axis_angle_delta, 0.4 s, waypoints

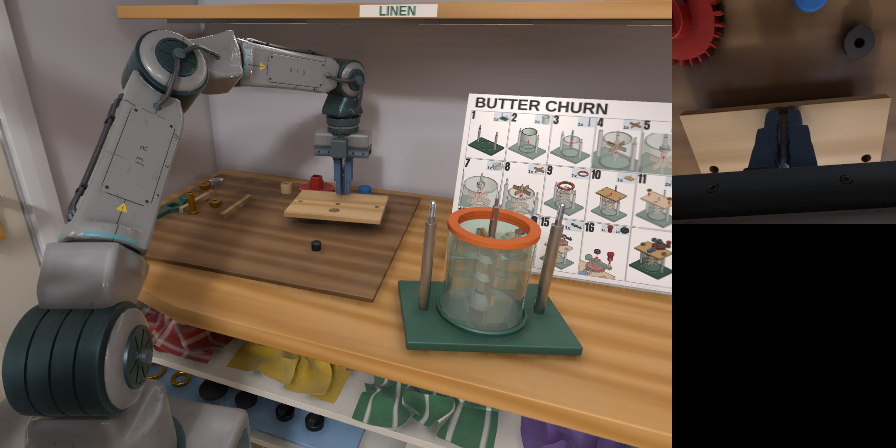R 633 -179 61, 0 -1 -100, -4 -100 1, 8. Base. Camera -259 -333 390, 89 17 -42, 19 -98 0

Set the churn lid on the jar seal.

position: -13.3 4.6 3.0; rotation: 0.06 0.20 0.98 2.6; gripper: 0.0
base: 0.0 0.0 0.0
